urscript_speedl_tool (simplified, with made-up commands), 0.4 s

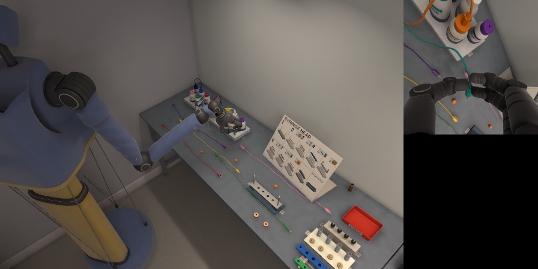R 78 1251 1283, 42 90 13, 91 -42 -3, 1, tips 0 -14 159, 15 6 158, -15 12 159. Base. Camera 1402, -7 70 71, 99 10 0

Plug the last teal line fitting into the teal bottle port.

speedl(in_tool([0.150, -0.012, -0.100, -0.53, 0.30, 0.75]), a=5)
rq_move(255)
set_thumb([0.000, 0.009, -0.004])
set_index([0.000, -0.008, -0.004])
set_middle([0.000, -0.007, -0.004])
set_base([0.000, 0.000, 0.000])
